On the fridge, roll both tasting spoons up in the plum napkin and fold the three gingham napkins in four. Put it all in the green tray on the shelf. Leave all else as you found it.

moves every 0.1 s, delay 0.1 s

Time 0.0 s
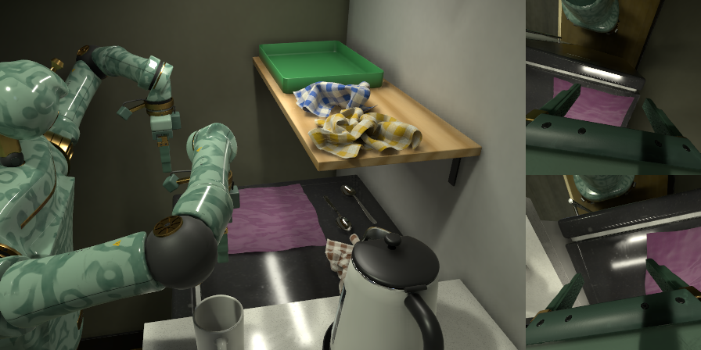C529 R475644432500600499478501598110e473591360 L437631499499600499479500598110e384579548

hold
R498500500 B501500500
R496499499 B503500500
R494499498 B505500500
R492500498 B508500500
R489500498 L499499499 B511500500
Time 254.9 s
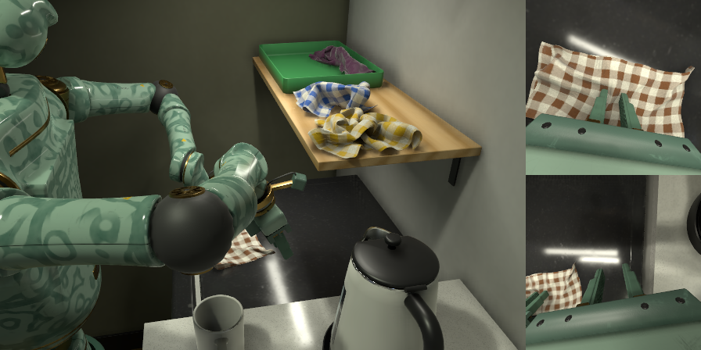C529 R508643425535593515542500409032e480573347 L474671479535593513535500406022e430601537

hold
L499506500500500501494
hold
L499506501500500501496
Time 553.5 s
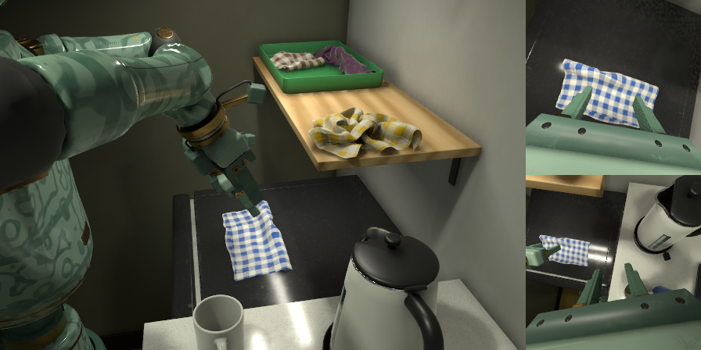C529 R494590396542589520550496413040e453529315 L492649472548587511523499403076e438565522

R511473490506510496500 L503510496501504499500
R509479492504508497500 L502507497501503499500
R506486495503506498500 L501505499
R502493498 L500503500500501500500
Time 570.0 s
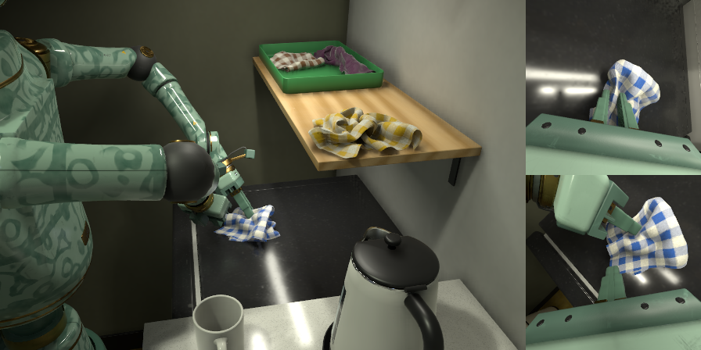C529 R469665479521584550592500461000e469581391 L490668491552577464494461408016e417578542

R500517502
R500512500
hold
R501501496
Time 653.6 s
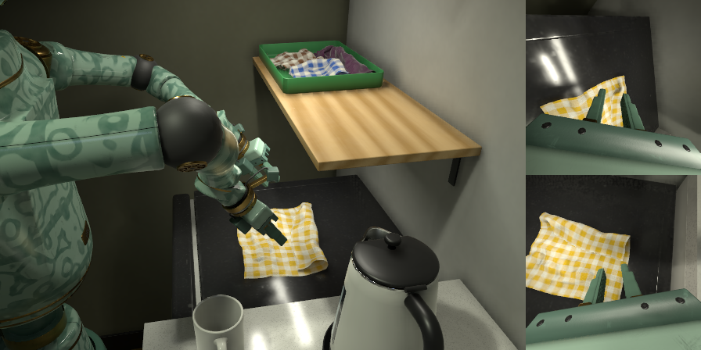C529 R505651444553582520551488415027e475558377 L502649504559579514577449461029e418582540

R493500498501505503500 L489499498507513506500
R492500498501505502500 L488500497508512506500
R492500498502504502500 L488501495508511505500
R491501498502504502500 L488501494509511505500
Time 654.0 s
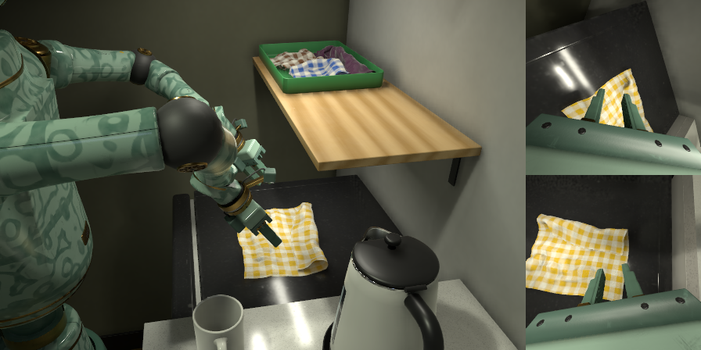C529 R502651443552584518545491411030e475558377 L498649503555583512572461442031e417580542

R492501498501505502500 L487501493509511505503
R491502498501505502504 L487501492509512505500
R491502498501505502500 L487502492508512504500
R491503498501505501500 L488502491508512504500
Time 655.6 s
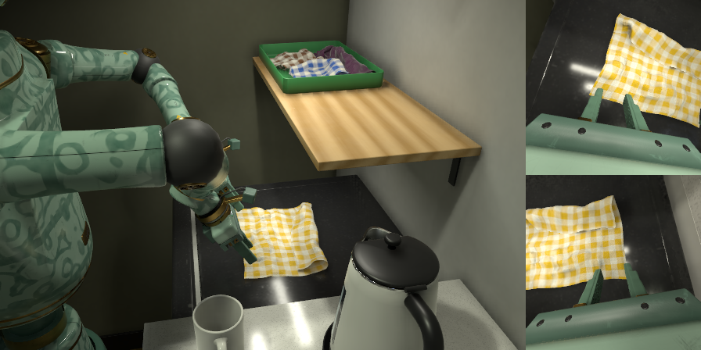C529 R490659441549587510521500402037e475566379 L481660491549587510521500402037e419580540

L499500500500500500500
hold
hold
R499499500
R499501500500501500500 L501501501500501500500
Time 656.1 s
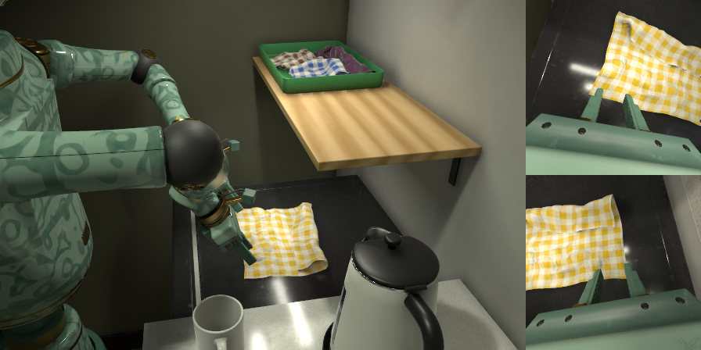C529 R490660441549587511521500402037e475566379 L481660492549587510521500402037e419580540

R500504499500503500500 L502503504500503500500
R500507499500504500497 L502507508500504500500
R500511498500505500500 L502511510500505500500
R500514498500505500500e497509508 L502514509500505500497
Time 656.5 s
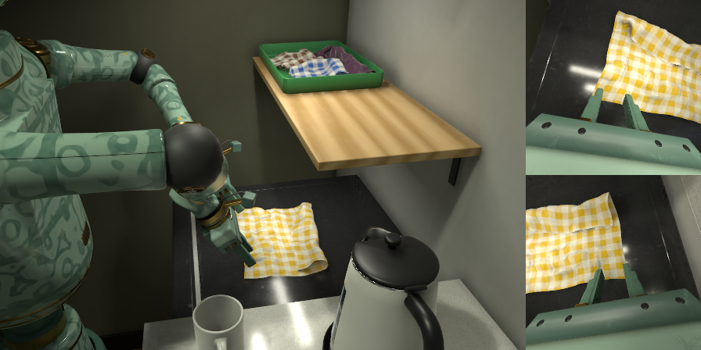C529 R490663441549587508516500401034e474569381 L482663494549587508516500401037e418581541

R500514499500503500500e497509507 L502514507500504500500
R500514499 L502514505
R500514498500501500500 L501514503
R500511499 L500512501
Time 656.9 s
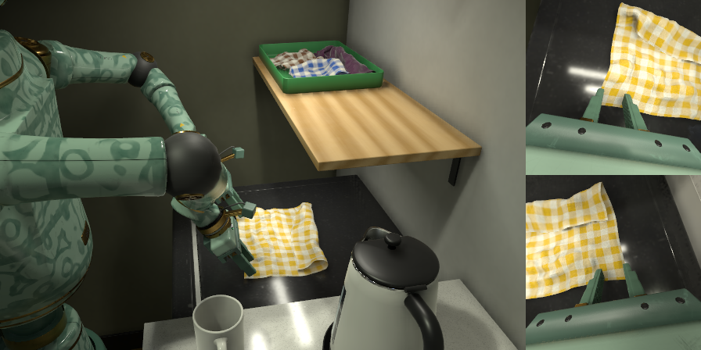C529 R490669440549587506513500401034e473573382 L483669497549587506513500401034e417583541

R500508500 L500508500
R500504500 L500505499
R499502500
hold
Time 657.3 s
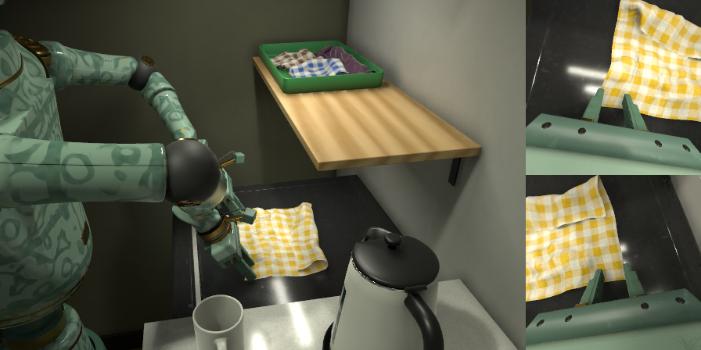C529 R490671440550586506512500401034e473575383 L483671497550587506513500401034e417584540

L500502500500500500500
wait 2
R499502501500500500493 L500502499500500500494
R499502503500500500490 L500502497500500500490
R499502504500500501490 L500502496500500501490
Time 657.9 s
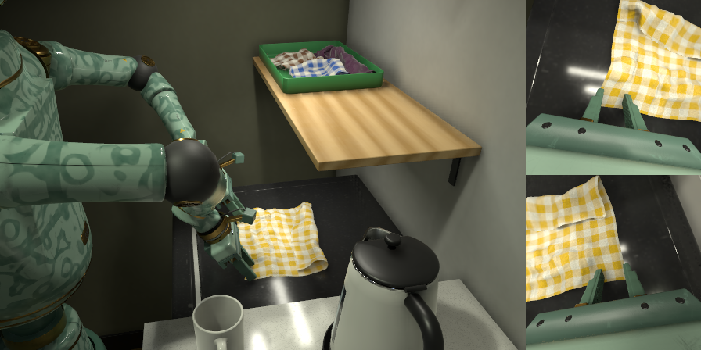C529 R490671441550586506512500401025e473575383 L483671496550586506512500401024e417585540

R499502504500500501490 L500502496500500501490
R499502505 L501502496
R499502504500499500492 L501502495500500500494
R499502504 L500502495
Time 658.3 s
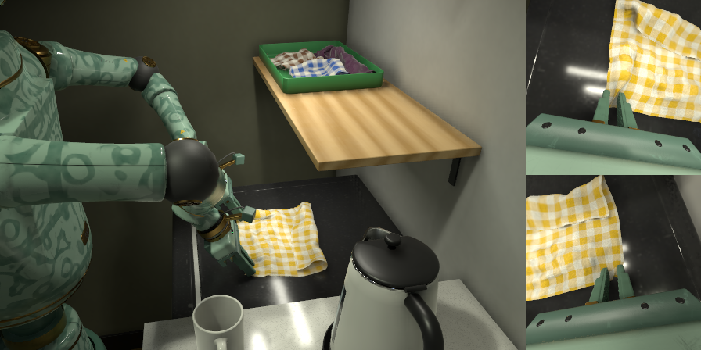C529 R490671442550586507512500401005e472576385 L483671495550586506512500401006e419585539

R499502504500500501495 L500501496500500500495
R499502504 L500501496
R499502503 L500502497
L500502498
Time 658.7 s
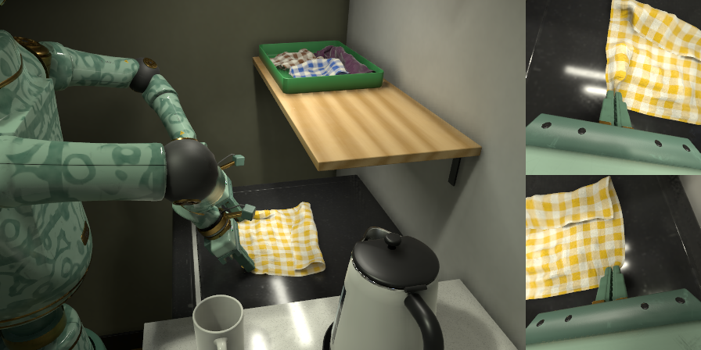C529 R490670444550587507512500401001e472576385 L483671493550586506512500401002e419586538

hold
R500502500
hold
hold
R500496500 L499496500500500501500
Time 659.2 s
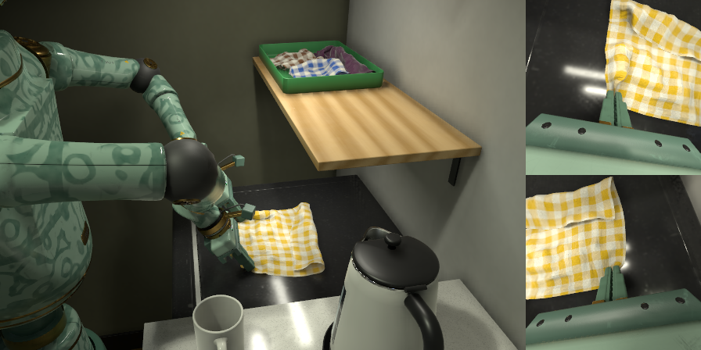C529 R490670444550587507513500401001e472576386 L483671493550586507513500401002e419586538

R500490501499499501500 L499489500500499502500
R501482501 L499481500
R499477500500498502500 L498476500499498502500
R499474500500498502500 L497474500499498502500
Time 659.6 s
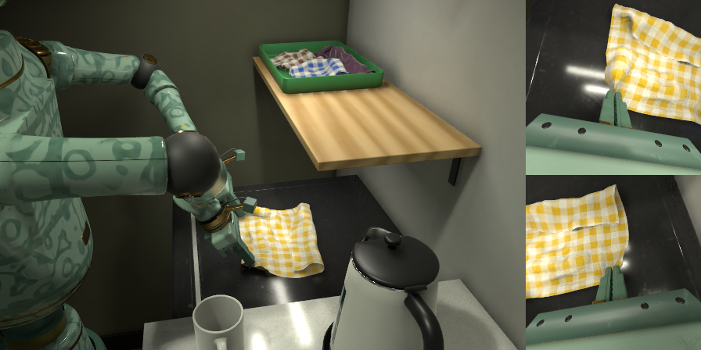C529 R490664445548587507514500401001e473571384 L483665493548587507514500401002e419582540

R499474500500498502500 L497473500500498502500
R499474500500499503500 L496474499500498503500
R498475500499499503500 L496475499499499503500
R498477500499499503500e501480497 L496477499499499503500
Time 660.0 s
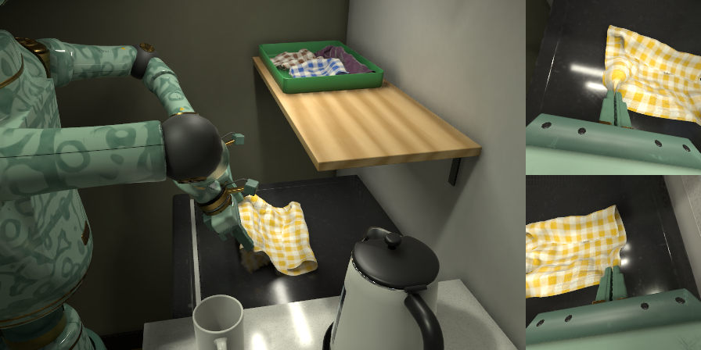C529 R490653444545589508516500401001e474563381 L482654493545589507516500401002e418575542

R498481500499499503500 L495480500500499503500
R498485499 L496485500500499502500
R499489499500499501500 L497490499500499502500
L499495499
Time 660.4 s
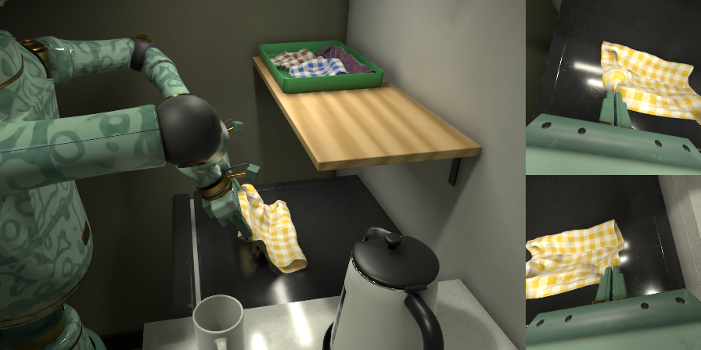C529 R489647444542590508518500402001e475557380 L480647493542591508518500402002e418571543

R499498500500500501500
R499500500
L499499500
hold
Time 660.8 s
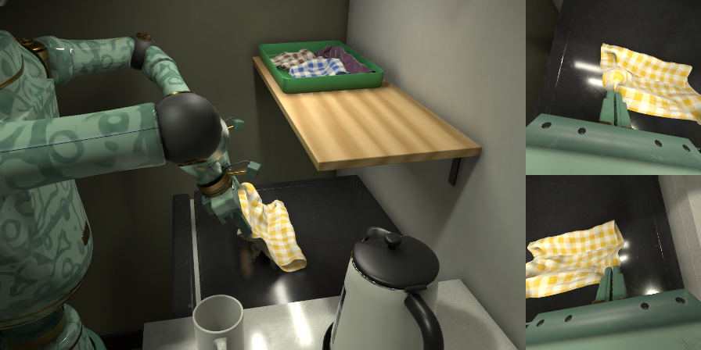C529 R489647444541591508518500402001e475557379 L480647493541591508518500402002e418571543

hold
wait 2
R499492500 L498492500
R497483499500499502500 L496483499499499502500
R495473499499498504500 L494473498499498504500e500479502
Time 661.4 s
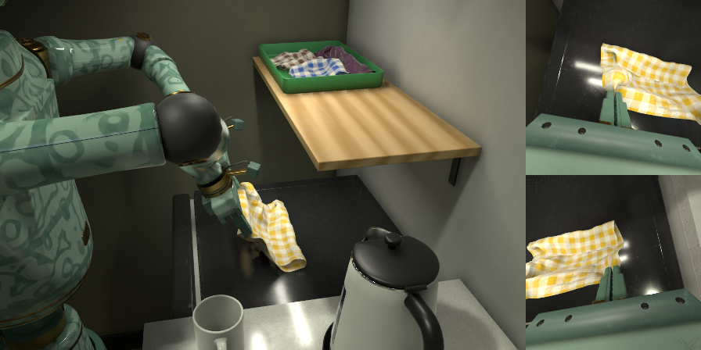C529 R489645444541591508518500402001e475555378 L480645493541591508518500402002e418569543

R493467499499498505500 L492467498499498505500
R492465498499499506500 L490465498499498506500
R491465498498499506500 L489465498499499507500
R490465498498499507500 L488465497499499507500
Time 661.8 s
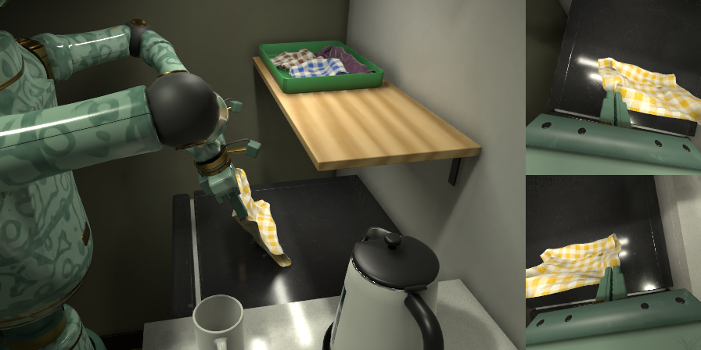C529 R486632444534594507520500402001e474546374 L476632492534594507521500402002e417559544

R489465498498499507500 L488465497499499507500
R489466497498500508500 L487466497498500508500
R488466497498500509500 L486465497498500509500
R486466497498500509500 L485465496498500510500
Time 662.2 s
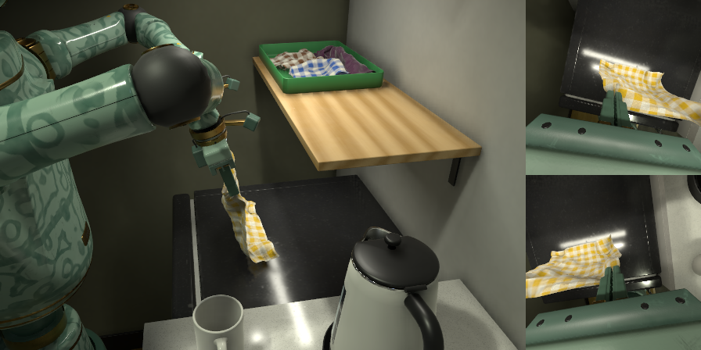C529 R482617443524597505521500402001e473539371 L471617491524597505521500402002e415550544

R485467496498500509500 L484467496498500510500
R485469496498500509500 L484469496498500509500
R486474497498500509500 L486474497498500509500
R489481498498500507500 L489480497499500507500
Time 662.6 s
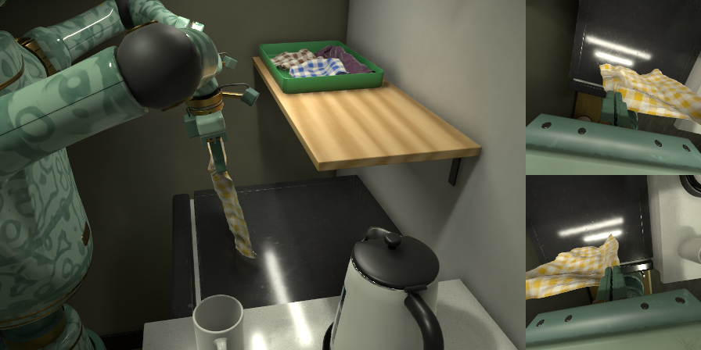C529 R476604441511599502521500402001e471533369 L465604489512599502521500402002e413542543

R493486499499500505500 L492486498499500505500
R496493499
L498497499
hold
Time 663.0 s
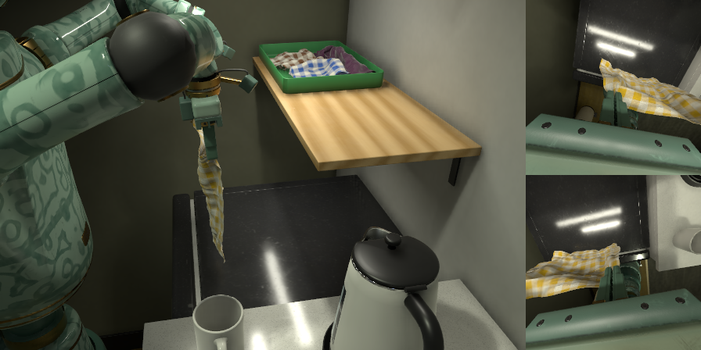C529 R473599441505600501521500402001e470531368 L462599489505600501521500402002e413540543

L500499500
hold
hold
hold
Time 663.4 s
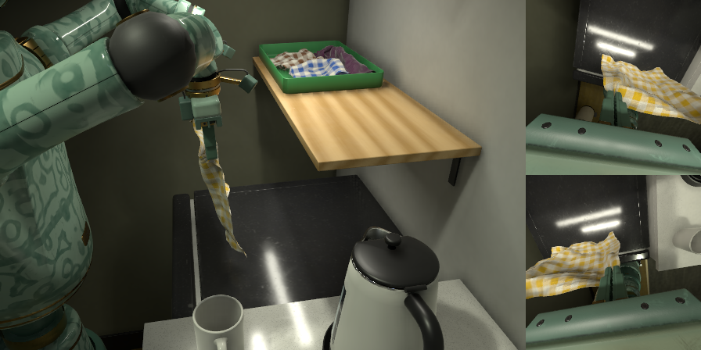C529 R473599441505600501521500402001e470531368 L463599489506600501521500402002e413540543

hold
hold
hold
hold
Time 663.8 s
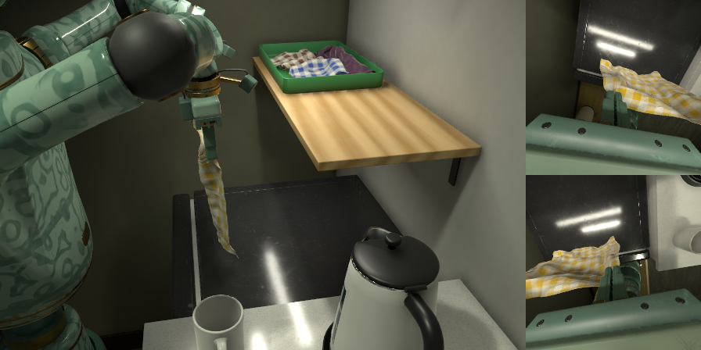C529 R473599441505600501521500402001e470531368 L463599489506600501521500402002e413540543

hold
hold
hold
hold
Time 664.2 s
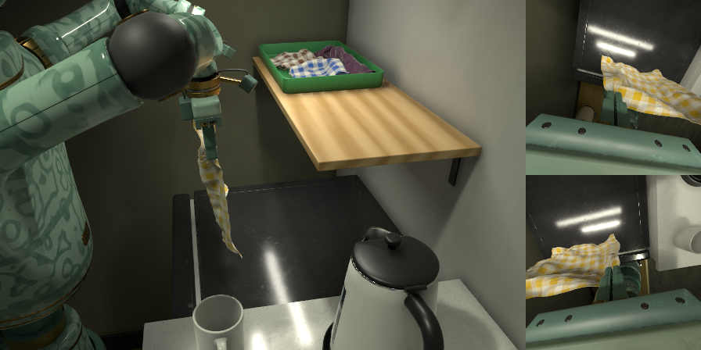C529 R473599441505600501521500402001e470531368 L463599489506600501521500402002e413540543

hold
hold
hold
hold
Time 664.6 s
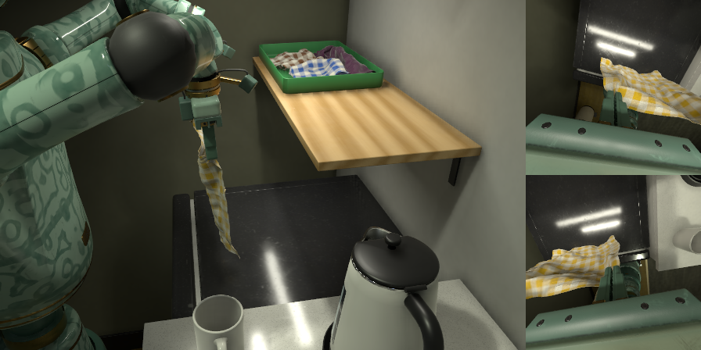C529 R473599441505600501521500402001e470531368 L463599489506600501521500402002e413540543

hold
hold
hold
hold
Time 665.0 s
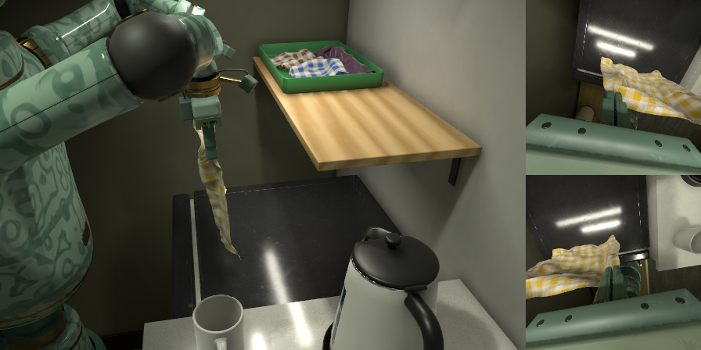C529 R473599441505600501521500402001e470531368 L463599489506600501521500402002e413540543

hold
hold
hold
hold
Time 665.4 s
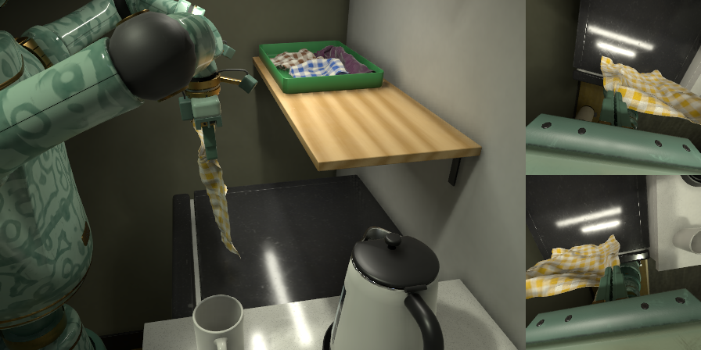C529 R473599441505600501521500402001e470531368 L463599489506600501521500402002e413540543

hold
hold
hold
hold
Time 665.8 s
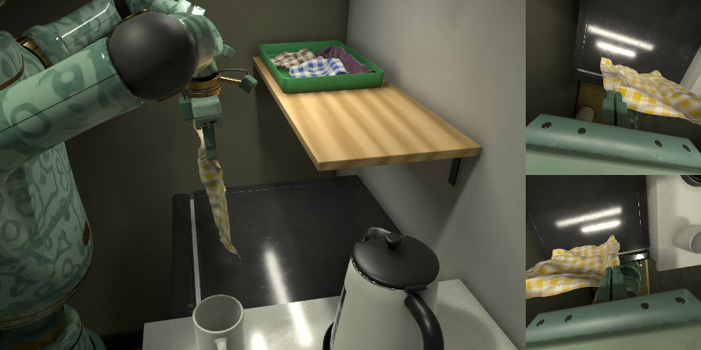C529 R473599441505600501521500402001e470531368 L463599489506600501521500402002e413540543

R489500495500500501500 L489503499500500501500
R479502491 L478508497500500502500
R474505490500500501500 L472514497
R477509491 L475521497
